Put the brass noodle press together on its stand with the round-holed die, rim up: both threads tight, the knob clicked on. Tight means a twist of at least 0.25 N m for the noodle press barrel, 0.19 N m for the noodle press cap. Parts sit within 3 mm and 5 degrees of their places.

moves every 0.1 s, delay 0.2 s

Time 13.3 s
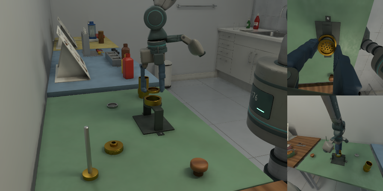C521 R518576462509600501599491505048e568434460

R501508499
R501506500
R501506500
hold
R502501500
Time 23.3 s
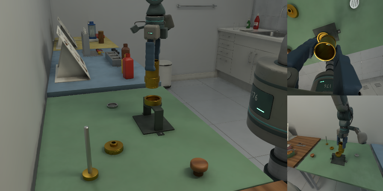C521 R513557472501600503526497596050e580425464

R501510499
hold
hold
R501497500
hold
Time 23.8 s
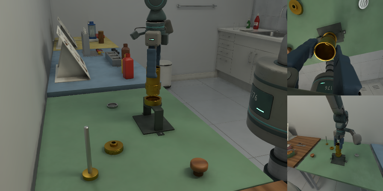C521 R513562467501600502523498597050e577426462

hold
hold
R500504500
R500510501499499500500
R500510501
R500506501
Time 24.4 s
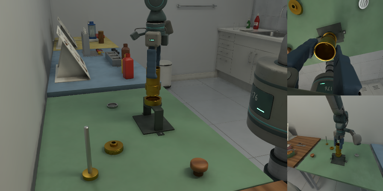C521 R513563467501600502522498597050e577427462

R501503500
R502503499
R501501499
R500501500
hold
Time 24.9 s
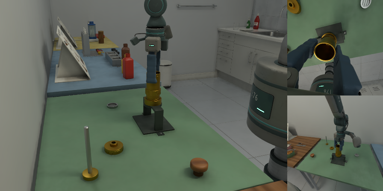C521 R513567468501600502522498598050e574429462

hold
R504501499500518500500
R508501497500536500500
R510501494500550500500
R510501491500557500500
R508500489500560499500
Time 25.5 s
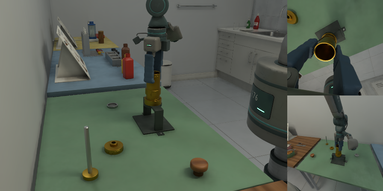C521 R515567467501600502552498585050e575429462

R505500487499560499500
R502500486499561499500
R499501486499561500500
R496500487499560500500
R493500488499560500500
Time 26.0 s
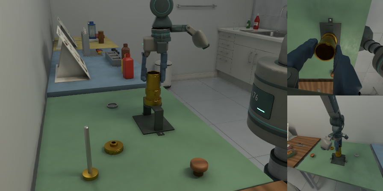C521 R518567461502600501600498492050e576428460

R490500489499561500500
R488500491499561501500
R486500494499560501500
R485500497499560501500
R485500500500560501500
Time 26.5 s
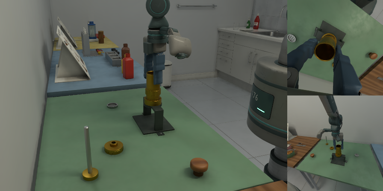C521 R514567456502600499538498407050e574429457

R485499504500560501500
R486499507500560501500
R488499509501560501500
R490499512501560501500
R493499513501560500500
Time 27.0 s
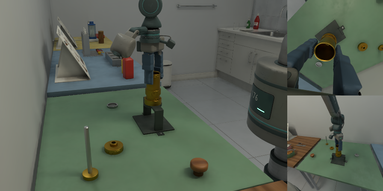C521 R508567457500600498434498424050e572431458

R496499514501560500500
R499499515501560500500
R502499515501560499500
R505499514501560499500
R508498512501561499500
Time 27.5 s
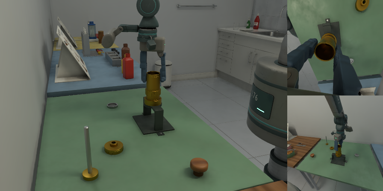C521 R505567463498600499403498524050e571432461

R510498510501560499500
R511498507501553498500
R510499504500544498500
R506498502500526499500
R503498501500510499500
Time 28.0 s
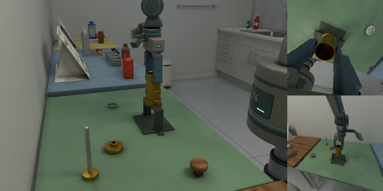C521 R510567467499600502470498595050e573430462

hold
hold
R501497500
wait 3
R501499500500500500511
hold
hold
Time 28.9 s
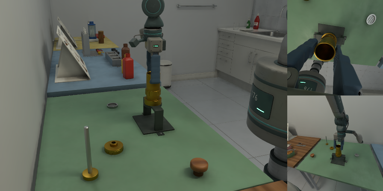C521 R511567468500600502485498599050e573430462

hold
R501499500500499500500
R498499500500486500500
R493499501500469500500
R490500498500454500500
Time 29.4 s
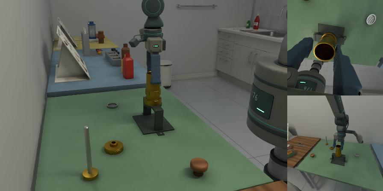C521 R510567468500600502485498599061e573430463

R489500494500445500500
R491499489500441500500
R493498487499440501500
R496498486499440501500
R499499485499440501500
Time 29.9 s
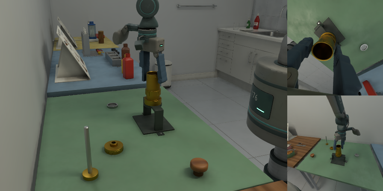C521 R505567466500600502417499556061e571432461

R502499485499440500500
R506499486499440500500
R509499487499439500500
R511498488499439500500
R513498491499440500500
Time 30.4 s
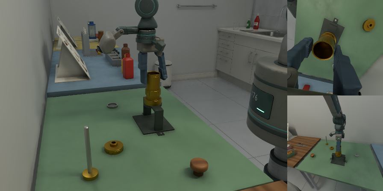C521 R505567458499600499413499452061e571432458

R515499495499440500500
R516499498500440500500
R516499501500440500500
R515498504500440499500
R514499508500440499500
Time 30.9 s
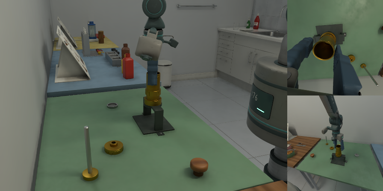C521 R511567454500600499504499400061e573430457

R512499510500440499500
R510499512500440499500
R507499514500440500500
R504499515500440500500
R500499515500439500500
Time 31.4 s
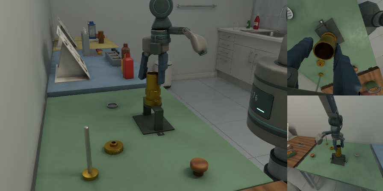C521 R518567458502600499591498459061e576428458

R497499514500439500500
R494499513501440500500
R492498512501441500500
R490498507501446500500
R490499503500454500500
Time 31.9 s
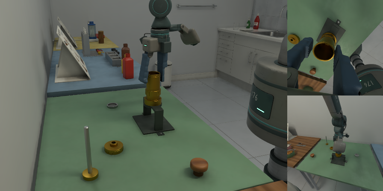C521 R517567466502600500578498563061e575428462

R494500500500471501500
R498499499500488501477
hold
hold
hold
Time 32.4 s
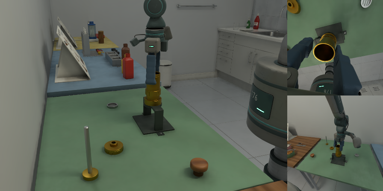C521 R513567468501600501521498598061e574430463

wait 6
R501500500
hold
hold
R504500499500517500500
R508500497500536500500
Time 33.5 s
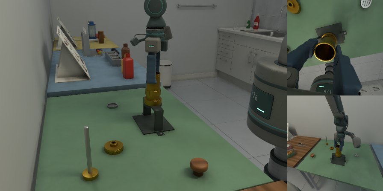C521 R513567468501600502522498598050e574430463

R510500495500550500500
R510500492500556500500
R508500489500560500500
R506500487500561499500
R503500487500560499500
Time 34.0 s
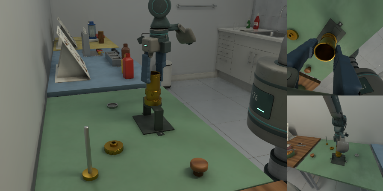C521 R517567465501600501583498556050e575428462

R499500486499560500500
R496500487499560500500
R493500488499560500500
R490500489499560500500
R488500491499560501500
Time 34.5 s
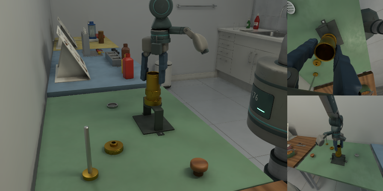C521 R517567459502600500587498451050e575428459

R486500494499560501500
R485500497500560501500
R485500501500560501500
R485500504501560501500
R486500507501560501500
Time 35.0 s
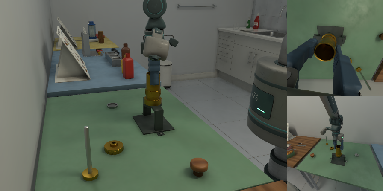C521 R512567455502600498495498400050e573430457

R488500510501560501500
R490500512502560501500
R493500514502559500500
R496500515501559500500
R499500516501560500500
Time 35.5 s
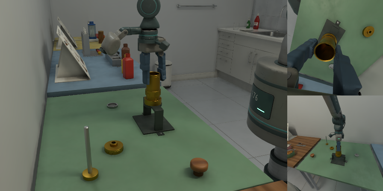C521 R506568459499600499408499460050e571432459

R502500515501560500500
R505500514501560499500
R508500513501560499500
R510500511501559499500
R511500508501553499500
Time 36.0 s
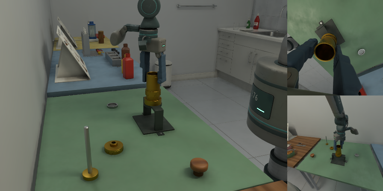C521 R507568465498600500422499563050e571432461

R510500505501544499500
R507500503501526499500
hold
R501500501500501499500
R501500501
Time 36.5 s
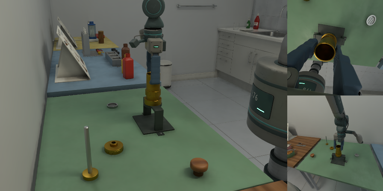C521 R510568468499600501485498599050e573430463

hold
R501500501500500500511
hold
hold
hold
R501498500500497500500
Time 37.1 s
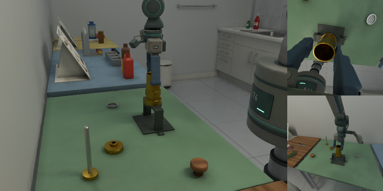C521 R510568468500600501485499599061e573431463

R497498500500483500500
R492499500500466500500
R489499497500452500500
R489499493500444500500
R491498489500440501500
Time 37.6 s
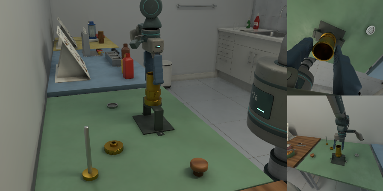C521 R508568468500600501454499589061e572431463

R494499487500439501500
R497499486499439501500
R500499485499440500500
R503499485499440500500
R506499485499440500500
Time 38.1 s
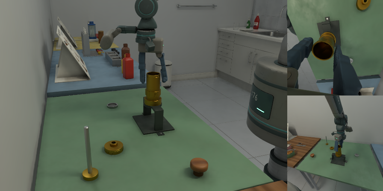C521 R504568462499600500400499500061e570433460

R509499487499440500500
R512498489499440500500
R514498492499440500500
R515498495499440500500
R515499499499440500500
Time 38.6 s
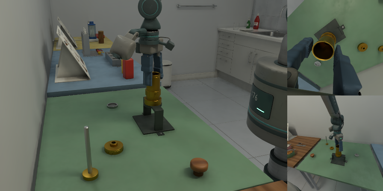C521 R508568455500600499455499411061e571432457

R516499502500440500500
R515499505500440500500
R514499508500440499500
R512499511500440499500
R509499513500439499500
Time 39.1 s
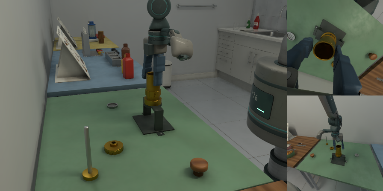C521 R515568456501600499559498420061e575429457

R506499514500439500500
R503499514500440500500
R500498515500440500500
R496498514501440500500
R493499513501440500500
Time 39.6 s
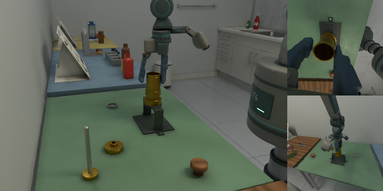C521 R518568463502600500599498517061e576428460

R491499510500441500500
R491499507500447500500
R492499503501456501500
R494499500501474501500
R498499498500491501477
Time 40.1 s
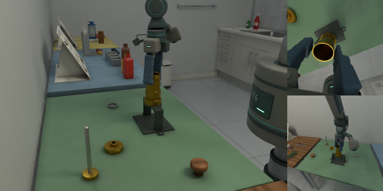C521 R514568468502600501536498593061e574429463

hold
hold
hold
hold
hold
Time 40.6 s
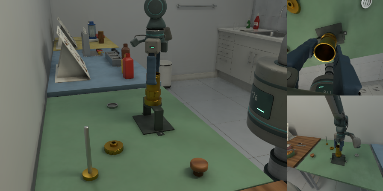C521 R513568468501600502521498598050e573430463

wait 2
R505499499500517500500
R508499497500536500500
R510499494500550500500
R510498492500556499500
R508498489500559499500
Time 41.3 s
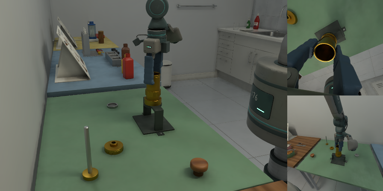C521 R515568467501600501553498585050e574429462

R506499487500560499500
R503499486500560499500
R500499486499560500500
R496499486499560500500
R493499487499560500500
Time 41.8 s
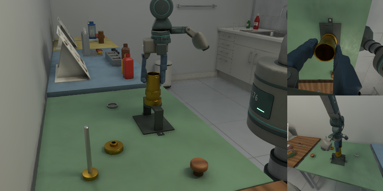C521 R518568461502600501600498492050e575428460

R490499489499560500500
R488499491499559501500
R486499494499559501500
R485499497500560501500
R485499500500560501500
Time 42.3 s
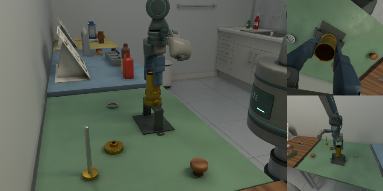C521 R514568456502600499538498408050e574430457

R485499504500559501500
R486499507501559501500
R488499510501560501500
R490499512501560501500
R493499514501560501500
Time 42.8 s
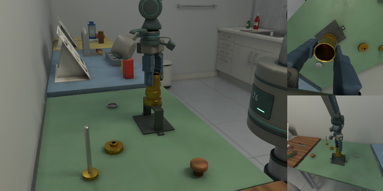C521 R508568457500600498435499424050e571432458

R496499515502560500500
R499499515502560500500
R502499515501559500500
R505499514501560500500
R508499513501560500500
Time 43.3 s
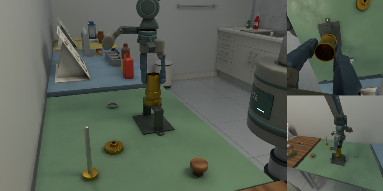C521 R505568463499600500403499525050e570433460

R510499511501559499500
R511499508501553499500
R510499505501543499500
R507499503501525499500
R503498502501509499500
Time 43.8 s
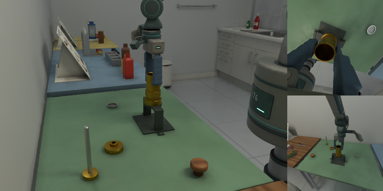C521 R510568467499600501471499596050e572431462

hold
R501498501
R501499501500500500511
hold
hold
hold
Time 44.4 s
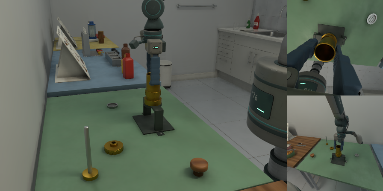C521 R511568468500600501486499599050e572431463

R500498500500496500500
R497498500500482500500
R493499500500466500500
R490500497500452500500
R489499493500444500500
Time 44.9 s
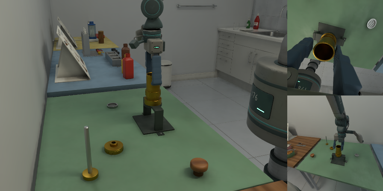C521 R509568468500600501469499595061e572431463

R491498489500440501500
R493498487499439501500
R496499485499439501500
R500499485499440500500
R504499485500440500500
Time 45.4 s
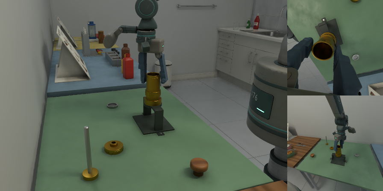C521 R504568464499600501402499522061e570433461

R506498486499440500500
R509499487499440500500
R511499489499440500500
R514499492499440500500
R515498495499440500500
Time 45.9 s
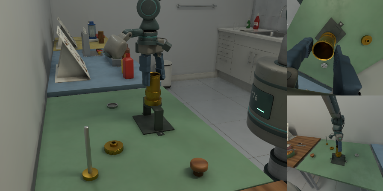C521 R507569456499600499437499423061e570433458

R516498499499439500500
R516499502500439499500
R515499505500440499500
R513499507500440499500
R512499511499440500500
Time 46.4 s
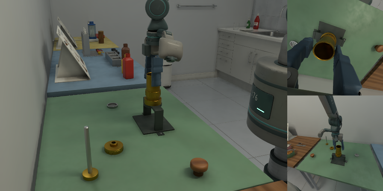C521 R514568455501600499541499409061e573430457

R509499513500440500500
R506499515500440500500
R503499514501439499500
R500499515501439499500
R497498514500440500500
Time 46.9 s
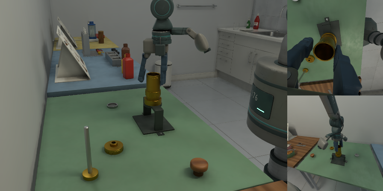C521 R518568461502600499600498495061e575428459

R494499513500440500500
R491499511500441500500
R490499506501447500500
R491499502500457501500
R495498499500475501500
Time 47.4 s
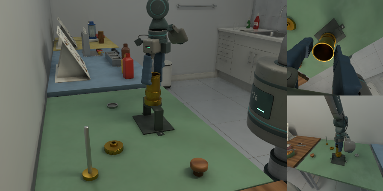C521 R515568468502600501550498586061e574429463

R498498499500491501477
hold
hold
hold
hold
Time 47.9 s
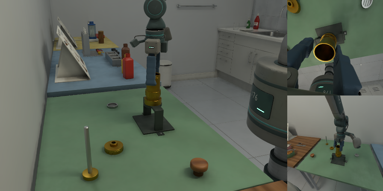C521 R513568468501600501521498598053e573430463

hold
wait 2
R505499499500517500500
R509499497500535500500
R511499495500549500500
R510499492500556500500
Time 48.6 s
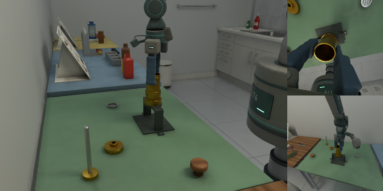C521 R513568467501600502530498595049e573430463

R509499489500560500500
R506499487500560499500
R503499486500560499500
R500499486500560500500
R497499486500560500500
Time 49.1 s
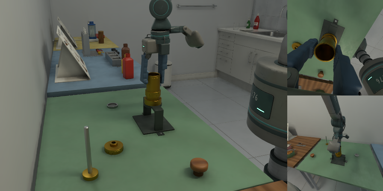C521 R518568463502600501597498525049e575428461

R494500487500559500500
R491499489499559500500
R488499491499560500500
R486500494500560501500
R485499497500559501500
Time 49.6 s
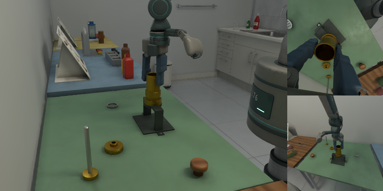C521 R516568457502600499566498425049e574429458

R485499500500559501500
R485499503500560501500
R486499506500560501500
R487499509501560501500
R490500512501560500500
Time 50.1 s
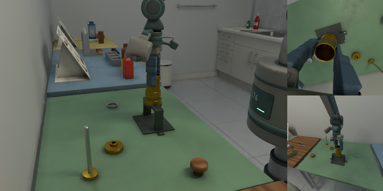C521 R510569456500600498463499407049e572431457

R492500514501560500500
R495499515501559500500
R499499515501559500500
R502499515501560500500
R505499514501560500500
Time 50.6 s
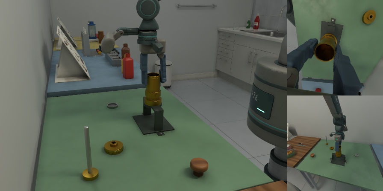C521 R505569461499600499400499492049e570433460

R508499513501560500500
R510499511501559500500
R511499508501552500500
R510499505501543500500
R507499503501525500500
